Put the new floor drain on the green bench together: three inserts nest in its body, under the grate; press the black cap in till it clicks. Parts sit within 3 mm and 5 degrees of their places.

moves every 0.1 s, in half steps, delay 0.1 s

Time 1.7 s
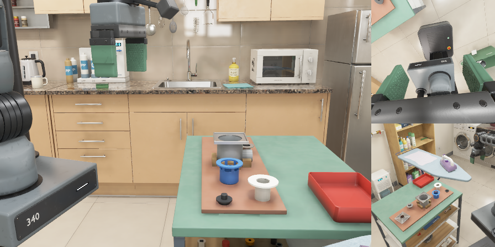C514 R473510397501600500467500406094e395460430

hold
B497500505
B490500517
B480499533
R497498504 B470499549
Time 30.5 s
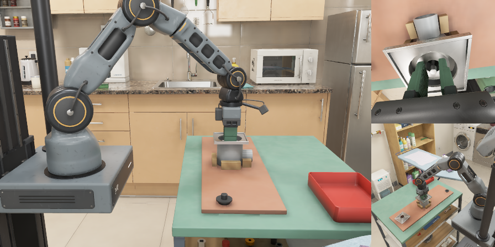C514 R536573499500600500496500400022e470476475

R504464541500498500534
R505482572498496500500
R506500596500494500500
R508512606500492500500
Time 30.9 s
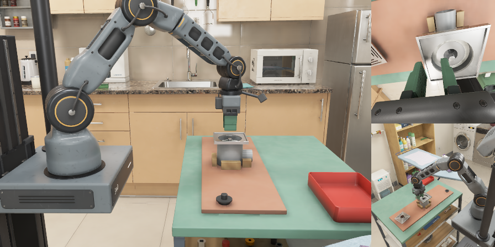C514 R537567511500600500499500400032e469476478

R508518606500492500500
R508522604500492500500
R508526604502492500500
R507528600502492500500
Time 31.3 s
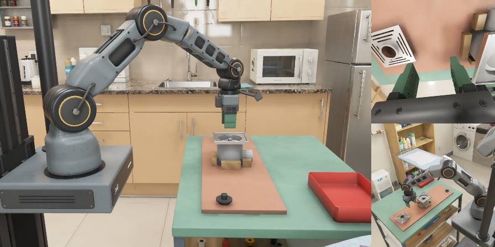C514 R539571534500600499505499400056e474485489

R508530594500492500500
R506532580500494498500
R505530561502496498500
R503526535
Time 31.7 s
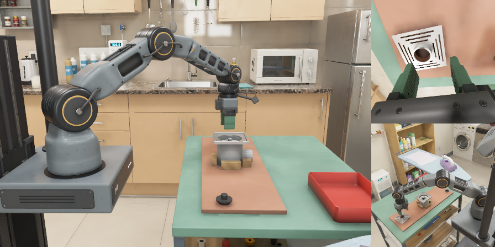C514 R540577553500600499509499400056e478499501

R502522516
R501512504
hold
hold
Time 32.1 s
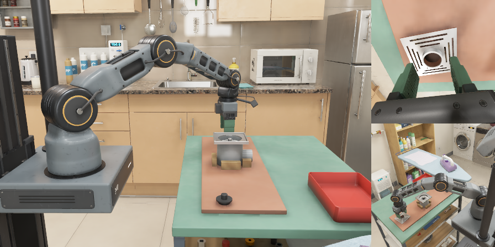C514 R540581557500600500510500401056e479505504

hold
hold
R502514500
R504526503
R502532502
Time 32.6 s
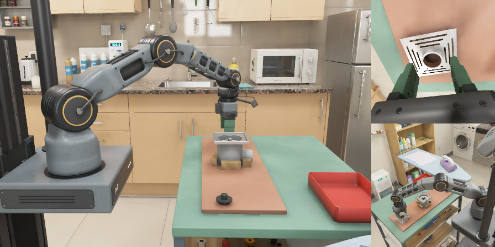C514 R541582556500600500510500400056e479505504

R500528500500500500473
R500522500
R500516500
hold
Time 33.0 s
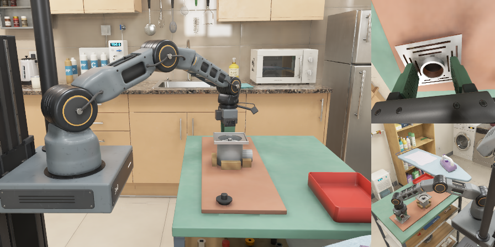C514 R541588557500600500510500400056e480509505

hold
hold
hold
hold
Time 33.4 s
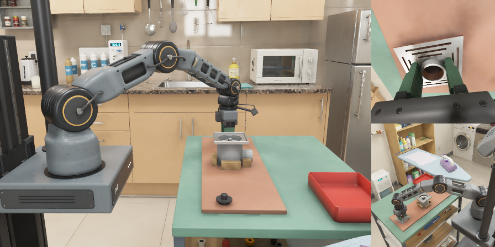C514 R541589557500600500510500400040e480509505

hold
R500482498
R499462492
R499442467500502500500
R497434439500504500500
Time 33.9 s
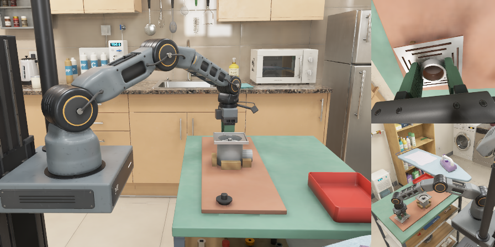C514 R541587557500600500510500400039e480507504

R494436418500506500500
R491444410500506502500
R492452406500508502500
R493458400498508502500
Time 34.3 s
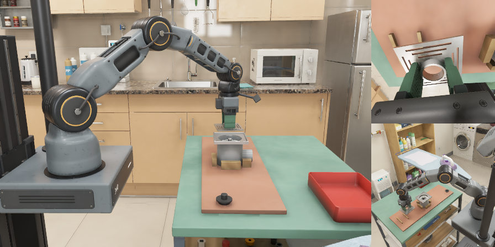C514 R540574543501600501507501400039e476491494

R491462398498508500500
R491468398500508500500
R493476400500506500500
R494486404498506500500
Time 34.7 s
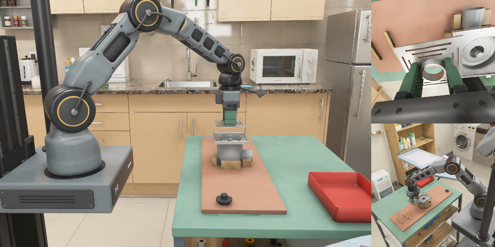C514 R537564518500600501500501400039e470479482

R494500420498504502500
R495512439500502502500
R497520465500502500500
R498520488
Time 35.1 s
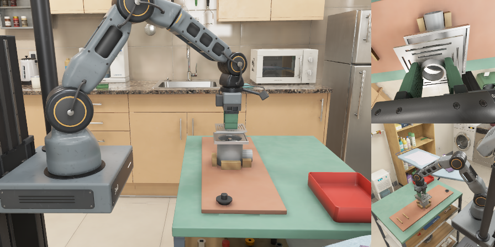C514 R536564501500600500497500400039e467474474

R498512498
hold
hold
hold
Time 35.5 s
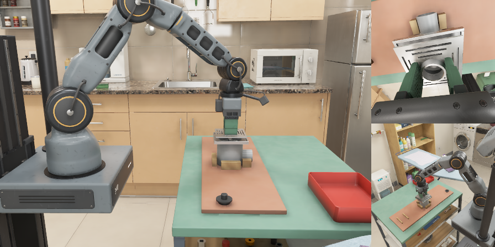C514 R536567499500600500496500400039e468474474

R502506500
R502512500
R500512500
R498510500
R498508498
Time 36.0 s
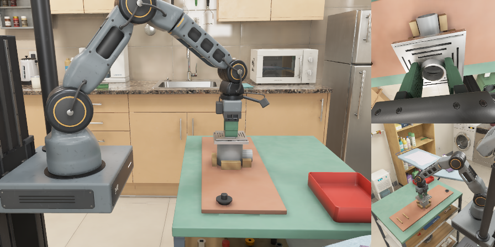C514 R536569499500600500496500400039e469475474

R500506498
R500504500
hold
hold
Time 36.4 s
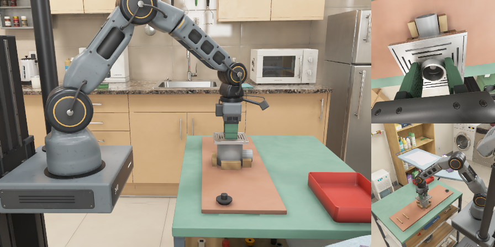C514 R536571499500600500496500400039e469475474

R500500500500500500511
hold
hold
hold
hold
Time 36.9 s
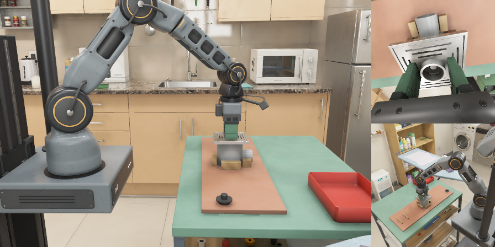C514 R536571499500600500496500400050e469475474

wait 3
R500484500
R501468496
R498466473
R494476448500500500482
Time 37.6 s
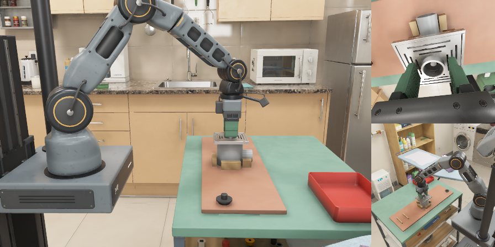C514 R536568499500600500496500400050e468474474

R490492422
R488506405
R487514399
R487518401
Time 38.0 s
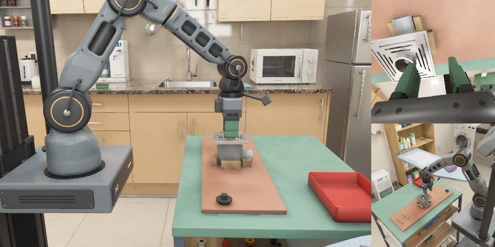C514 R534565483500600500496500400049e464471467

R487520401
R487524401
R487526401
R489528401
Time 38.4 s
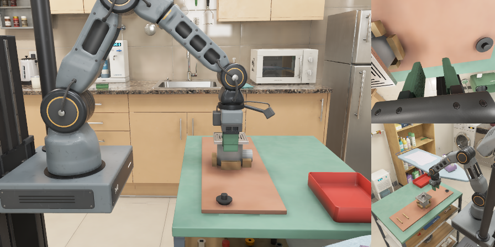C514 R531570461500600500496500400032e463469459

R488530407
R489532413
R491530428
R492528446
